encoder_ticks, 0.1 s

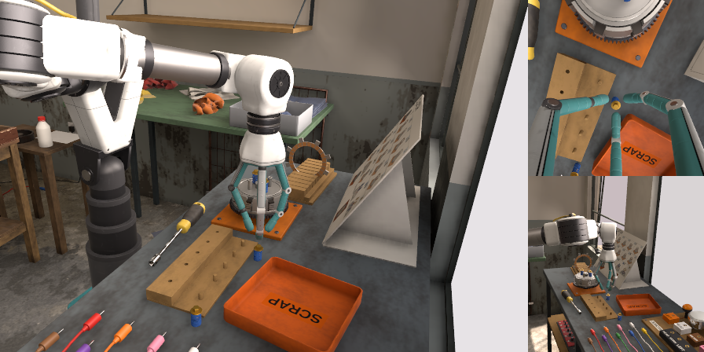R joints 116 43 -111 115 101 -79 72, 559 -160 63, 1 0 -100, 100 -7 1, 27, tips 0 -20 199, 18 10 200, -17 10 199. Torso joints 292. Base. Camera 848 -803 482, -37 84 -40, 91 42 4
3370,2535,790,3352,3202,1153,2866,27,0,-20,199,18,10,200,-17,10,199,292,0,0,2048

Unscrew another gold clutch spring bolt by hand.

3423,2475,805,3365,3264,1146,3251,27,0,-20,199,18,10,200,-17,10,199,291,0,0,2048
